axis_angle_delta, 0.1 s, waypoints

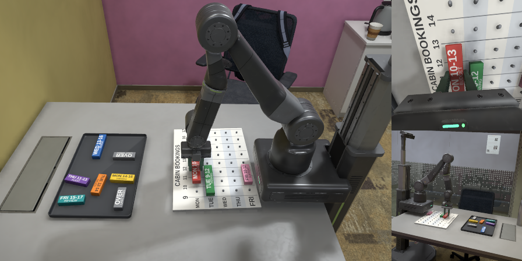R 402 -38 46, 0 1 -100, -100 -6 0, 31. Base. Camera 400 793 932, 0 -77 -64, -100 -1 1

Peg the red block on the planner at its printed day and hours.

position: 0.1 0.0 -0.3; rotation: -0.20 -0.15 0.97 0.9; gripper: 2.1
base: 0.0 0.0 0.0
